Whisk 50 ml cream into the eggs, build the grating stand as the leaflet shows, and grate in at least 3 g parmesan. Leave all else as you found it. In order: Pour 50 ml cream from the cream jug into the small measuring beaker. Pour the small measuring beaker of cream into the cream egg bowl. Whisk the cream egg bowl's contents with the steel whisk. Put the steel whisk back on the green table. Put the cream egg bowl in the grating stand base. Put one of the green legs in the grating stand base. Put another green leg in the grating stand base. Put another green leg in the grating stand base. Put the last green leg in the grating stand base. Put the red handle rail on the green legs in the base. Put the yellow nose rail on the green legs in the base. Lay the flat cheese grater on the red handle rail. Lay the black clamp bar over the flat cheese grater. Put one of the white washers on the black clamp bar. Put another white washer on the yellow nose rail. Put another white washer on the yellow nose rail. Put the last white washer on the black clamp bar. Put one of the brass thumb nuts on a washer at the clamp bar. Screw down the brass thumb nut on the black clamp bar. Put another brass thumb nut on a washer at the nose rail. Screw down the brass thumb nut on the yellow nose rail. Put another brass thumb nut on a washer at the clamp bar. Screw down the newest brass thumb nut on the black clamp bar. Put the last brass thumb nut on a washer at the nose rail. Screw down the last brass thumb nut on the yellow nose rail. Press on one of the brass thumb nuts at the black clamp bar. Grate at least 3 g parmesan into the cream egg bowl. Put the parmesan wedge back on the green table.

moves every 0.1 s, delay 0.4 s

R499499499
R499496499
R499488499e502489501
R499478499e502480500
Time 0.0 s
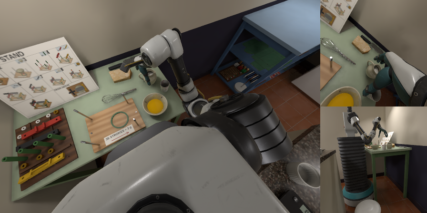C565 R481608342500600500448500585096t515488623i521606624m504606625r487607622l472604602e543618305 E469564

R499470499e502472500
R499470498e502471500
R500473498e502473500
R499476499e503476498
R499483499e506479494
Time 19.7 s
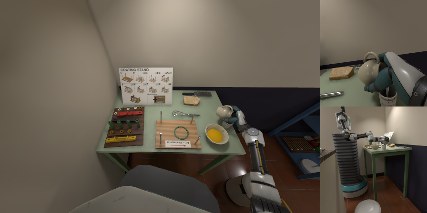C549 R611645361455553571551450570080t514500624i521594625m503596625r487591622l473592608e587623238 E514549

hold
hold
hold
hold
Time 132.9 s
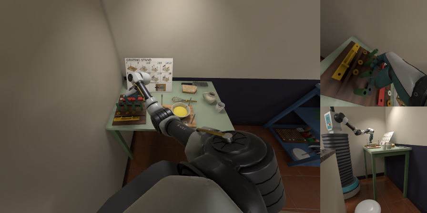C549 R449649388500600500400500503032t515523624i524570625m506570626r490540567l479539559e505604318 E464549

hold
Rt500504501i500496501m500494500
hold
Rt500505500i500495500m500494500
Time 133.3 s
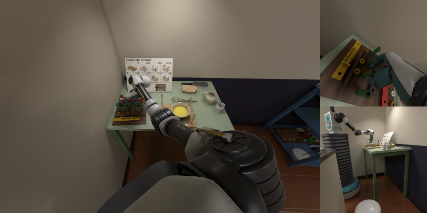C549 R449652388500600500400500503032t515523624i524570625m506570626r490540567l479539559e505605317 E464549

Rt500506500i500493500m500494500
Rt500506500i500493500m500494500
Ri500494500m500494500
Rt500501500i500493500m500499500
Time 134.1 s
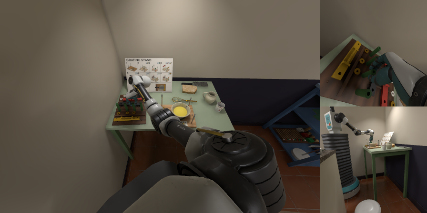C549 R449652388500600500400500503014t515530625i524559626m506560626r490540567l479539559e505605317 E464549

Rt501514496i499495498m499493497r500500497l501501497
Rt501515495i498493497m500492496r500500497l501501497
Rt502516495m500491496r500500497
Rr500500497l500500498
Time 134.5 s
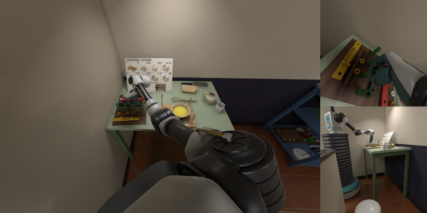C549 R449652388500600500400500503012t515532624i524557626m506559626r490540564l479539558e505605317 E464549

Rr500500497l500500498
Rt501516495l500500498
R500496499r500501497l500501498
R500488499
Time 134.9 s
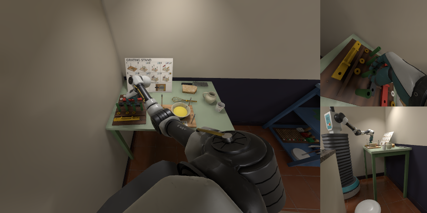C549 R449652388500600500400500503011t515532624i523557625m506559625r490540561l479540555e505605317 E464549

R502478498500499500500
R511470492500497500500r499501499l500501499
R523468485500495500500
R536469478500494500500t501517494m500491496r499501499
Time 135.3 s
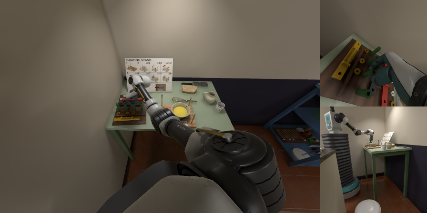C549 R449652388500600500400500503011t515532624i523557625m506559625r491540558l479540552e505605317 E464549

R544470474500494500500t501519494i499492497m500490496r500501499
R548471472499494500500t502521493i498491497m499489495r500502499
R549472471499493500500t502522492i498490496m499488494
R549473471499492500500
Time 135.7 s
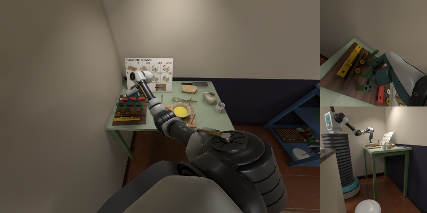C549 R454641385500600500400500499011t515532624i523557625m506559625r490541557l478542551e508607317 E464549

R546476473499492500500
R531484481
R515492490499497499500
hold
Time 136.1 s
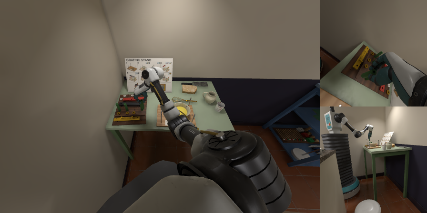C549 R474630374500600501401500489010t515533624i523557625m506559625r490543556l478542551e530615315 E464549

R498498499t500515495i499494498m500491496
hold
hold
R511489491500494501500t501516495
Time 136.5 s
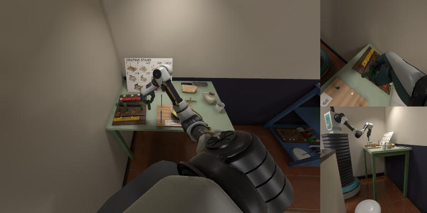C549 R482626370500600500401500484010t515533624i524557625m506559625r490543556l478542551e540614316 E464549

R523480483500489501500
R533472478500486500500
R534472477499486500500t501518494i498493497m499490495
R532474479499487500500t501520493i498491497m499489495
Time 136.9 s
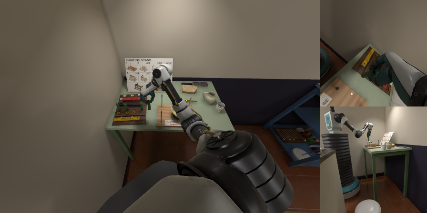C549 R483626369500600500402500482011t515532624i524557625m507559625r490543556l478542551e542614316 E464549

R528479481499488500500t502522492m499488494
R524485483500488500500
R519490486500489500500i498491496
R511495491500492500500t501519494i499492497m499489496
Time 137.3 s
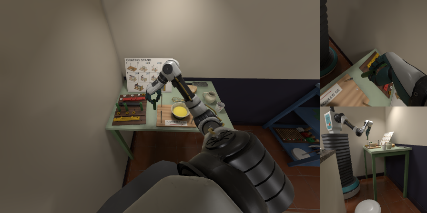C549 R495616362500600500406500465011t515532624i523557625m507559625r490543556l478542551e560605319 E464549

Rt501515495i499494498m499491496
R500499498
hold
Rm499490496
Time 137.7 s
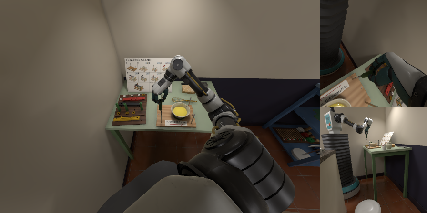C549 R502612357500600500411500454011t515532624i523557625m507559625r490543556l478542551e570598320 E464549

R499501499
R499504500
R498506500
hold
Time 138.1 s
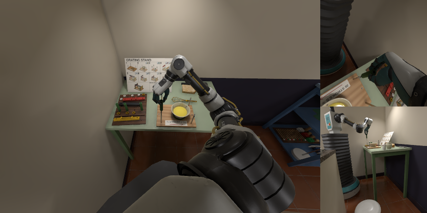C549 R503612356500600500412500452011t515532624i524557625m507559626r490543556l478542551e572597319 E464549

R499500499
hold
hold
hold
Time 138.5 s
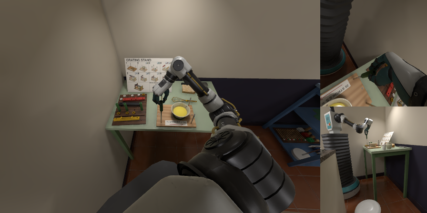C549 R502614357500600500412500452011t515532624i524557625m507559626r490543556l478542551e572598319 E464549

R499501499
R499503499
R499505499
hold
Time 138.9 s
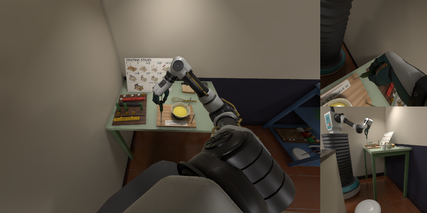C549 R502614357500600500412500452011t515532624i524557625m507559626r490543556l478542551e572598319 E464549

hold
hold
hold
hold
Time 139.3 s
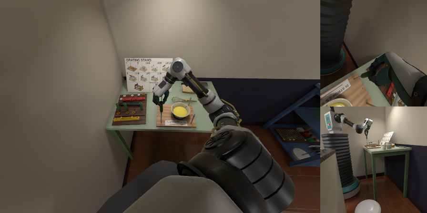C549 R502616357500600500412500452011t515532624i524557625m507559626r490543556l478542551e571599318 E464549

R498499499
hold
hold
hold
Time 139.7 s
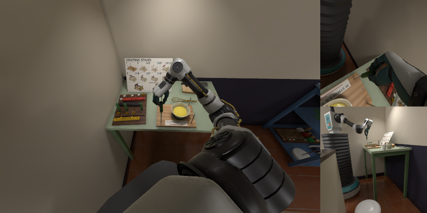C549 R502616357500600500412500452011t515532624i524557625m507559626r490543556l478542551e571599318 E464549

R499501499
R499515499
R499531499
R500542499
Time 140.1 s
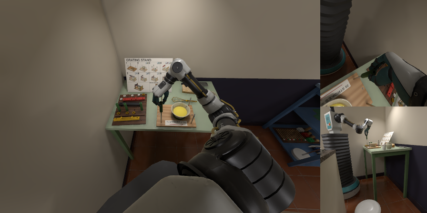C549 R502616357500600500412500452011t515532624i524557625m507559626r490543556l478542551e571600318 E464549

R500544500
R499545500t501517494i498493497m499491496
R498543500t501516495
R498537500t500517495
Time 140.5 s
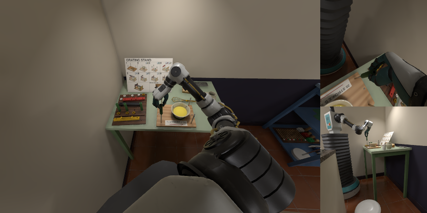C549 R502624357500600500412500452011t515532624i524557625m507559626r490543556l478542551e570602316 E464549

R498530500t501519494i498491497m499490496
R499524500t501522492m499489495
R499518500t501523492i498490496
R498510500
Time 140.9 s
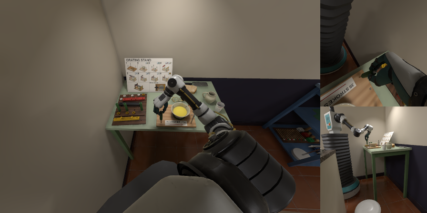C549 R502640357500600500412500452011t517532624i523557625m507559625r490543556l478542551e567610311 E464549

hold
hold
hold
R499499500
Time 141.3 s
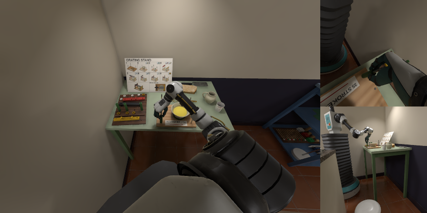C549 R502650357500600500412500452010t517532624i523557625m506558625r490543556l478542551e564615306 E464549

hold
hold
hold
Rt500514496i499494498m500493497
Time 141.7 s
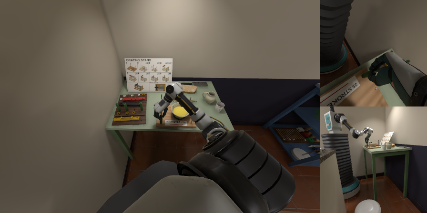C549 R502650357500600500412500452010t517532624i523557625m506558625r490543556l478542551e564615306 E464549

Rt500502500i500499500m500499500
Rt500498500i500502500m500502500
Rt500497500i500504500m500504500
Rt500493500i500509500m500509500r500499501l500499501
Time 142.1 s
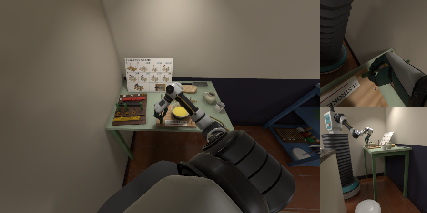C549 R502650357500600500412500452011t517532624i523557625m506558625r490543556l478542551e564615306 E464549

Rt499490500i500512500m500511500r500500503l500500503
R499498499t499494500i500509500m500508500r500498506l500499503
Rt499498500r500499503l501497504
Rr500497504l501498505
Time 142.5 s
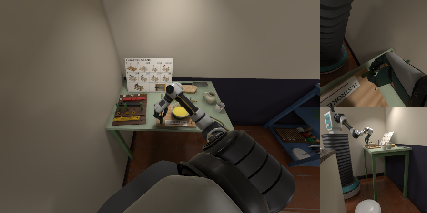C549 R502650357500600500412500452017t517529625i523560625m506561626r490543556l478542551e565615306 E464549

Rt499501500r500498504l500500503
Rl500501503
Rl500500502
Rr500501501
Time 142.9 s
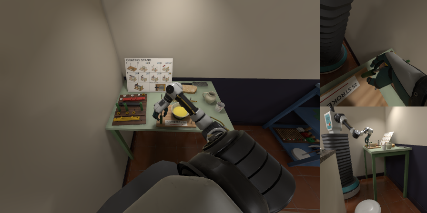C549 R502650357500600500412500452034t516522625i523570625m507571626r490541561l479539555e564615306 E464549

Rr500501501
Rr500501501
R499497499
R499481499
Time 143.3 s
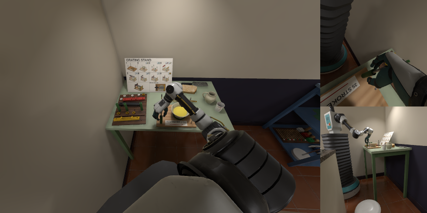C549 R502650357500600500412500452033t515523625i523571625m507571626r490539565l478539559e565615306 E464549

R499460500
R499443500
R498441500500501500500
R489458507499507500500
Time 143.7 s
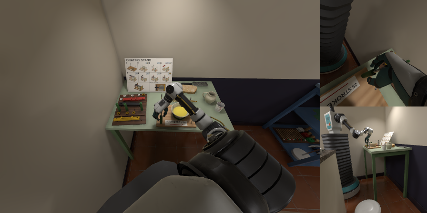C549 R502650357500600500412500452033t515523625i523571625m507571626r490540566l478539560e565615306 E464549

R477480516499514499500
R465502518499519499500
R459511514500520500500
R469510507501515500500
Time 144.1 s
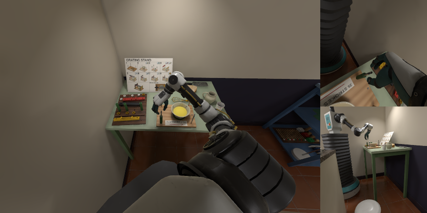C549 R502631357500600500412500453033t515523625i523571625m507571626r490540566l478539560e569608312 E464549

R484505502
R497500500
hold
hold
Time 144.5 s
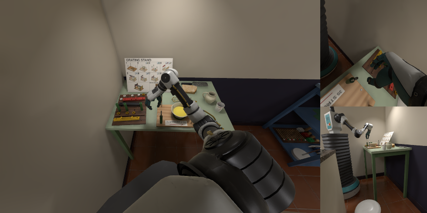C549 R489631363500600499403500476033t515523625i523571625m507571626r490540566l478539560e552615312 E464549

hold
R486500504500507500500
R472501510500515500500
R457502516500520501500
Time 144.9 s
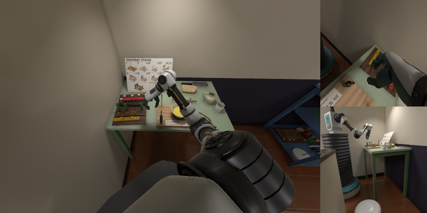C549 R488632364500600500402500478033t515523625i523571625m507571626r490540566l478539560e551616312 E464549

R449503520500521500500
R444504522500520500500
R444505523501519500500
R444505523501519500500
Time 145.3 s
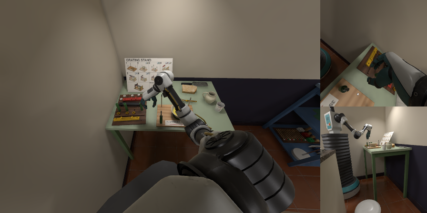C549 R480633367500600499400500493033t515523625i523571625m507571626r490540566l478539560e540618311 E464549

R445506523501519499500
R445507523501519499500
R446510523502520499500
R452515520502520500500
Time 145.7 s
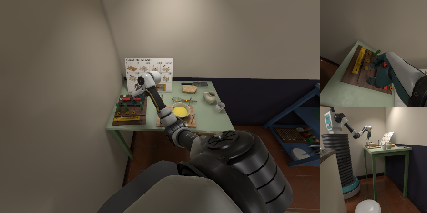C549 R460635376499600499402500518033t515523625i523571625m507571626r490540566l478539560e516617309 E464549

R460517516502519500500
R476513509502513500500
hold
R499500500501502500500
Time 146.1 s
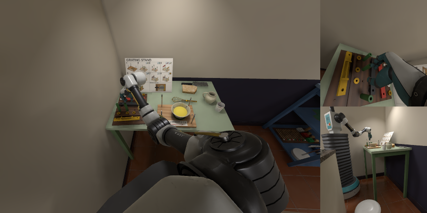C549 R440639385500600499409501542033t515523625i523571625m507571626r490540566l478539560e498609309 E464549

hold
hold
hold
R499509499
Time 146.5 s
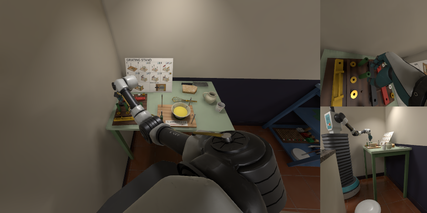C549 R434643387500600500414500552033t515523625i523571625m507571626r490540566l478539560e493606308 E464549

R499518499
R499523499
R500518499
R500511499
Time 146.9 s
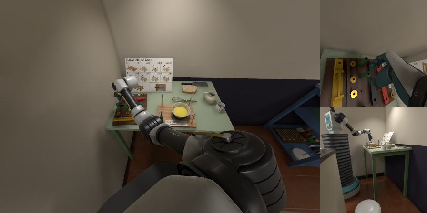C549 R434643387500600500415500552033t515523625i523571625m507571626r490540566l478539560e493606308 E464549

hold
hold
hold
hold
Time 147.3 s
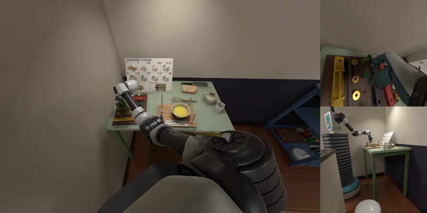C549 R434651388501600500415500552033t515523625i523571625m507571626r490540566l478539560e493607307 E464549

hold
R500498498
R501498498
hold
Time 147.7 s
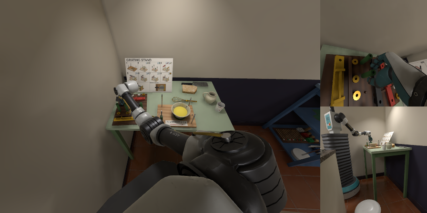C549 R434652388501600500415500552033t515523625i523571625m507571626r490540566l478539560e493607307 E464549

hold
hold
Rt500507500i500495500m500494500
hold
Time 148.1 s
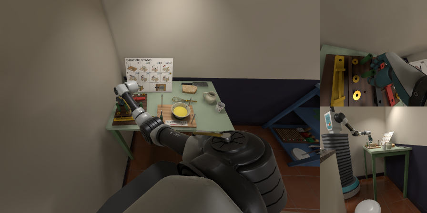C549 R434652387500600500415500552033t515523625i523571625m507571626r490540566l478539560e494607307 E464549

Rt500507500i500495500m500494500
Rt500506500i500495500m500494500
Rt500506500i500495500m500494500
Rt500506500i500495500m500494500
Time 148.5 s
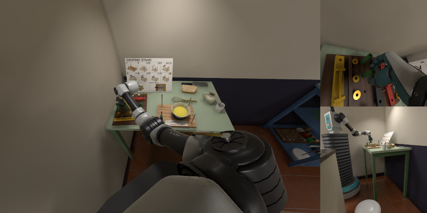C549 R434652387500600500415500552024t515527625i523567625m507567626r490540566l478539560e494607307 E464549

Rt500501499i500495500m500494499
Rt501509497i500497499m500496498
Rt502518493i499494497m499494496r500500497l501500497
Rt502525490i498492496m499492495
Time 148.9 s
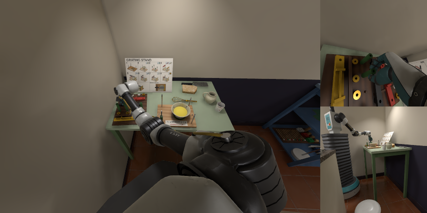C549 R434652387500600500415500552015t515532625i524563626m507561626r490540566l478539560e494607307 E464549

Rt502523492i498490497r500500497
Rt501520493i498489497m500490496r500500497l501500497
hold
Rt501516494i498490496m500491496r500500497
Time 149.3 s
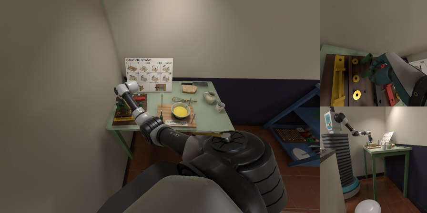C549 R434652387500600500415500552011t516534624i524562625m506559625r490540564l479539558e494607307 E464549

Rt500514495i499492497m499493497r500500497l500500498
Rl500500498
R500493498r500501497l500501498
R500483499
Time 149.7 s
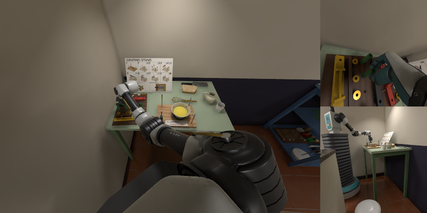C549 R434652387500600500415500552011t516535624i524562626m507560625r490540561l479539555e494607307 E464549

R504473497500497501500
R514467493500492502500r499501499l500501499
R529470488499487503500
R543476485499484503500t500516494i498491497m500492496r499501499
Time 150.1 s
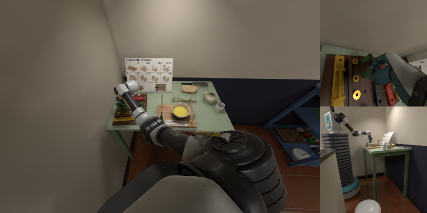C549 R434651387500600500415500552010t516535624i524561625m506560625r490541558l479540552e494607307 E464549

R553482484499483504500t501518494i498490497m500491496r500502499l500501499
R557486484499483504500t501520493m500490496
R559489486498483504500
R559490488499483503500i498489496
